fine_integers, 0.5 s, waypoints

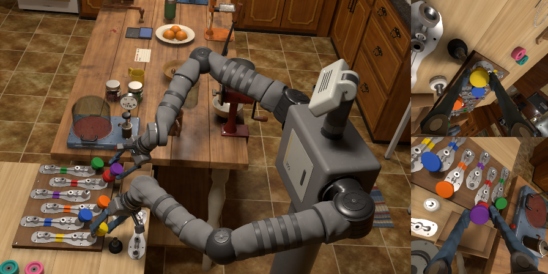R 645 -302 76, 54 -23 -81, 32 -83 45, 46. L 717 -75 27, 56 -12 -82, 80 31 51, 46. Camera 712 994 1346, -22 -73 -65, -97 21 9
64534,-30223,7553,26101,6256,6917,4627,71732,-7548,2736,15420,20475,3366,4634

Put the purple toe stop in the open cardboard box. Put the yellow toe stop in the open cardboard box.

56102,-34420,5488,26433,-6228,8314,3718,71715,-7574,2713,15421,20479,3378,3719
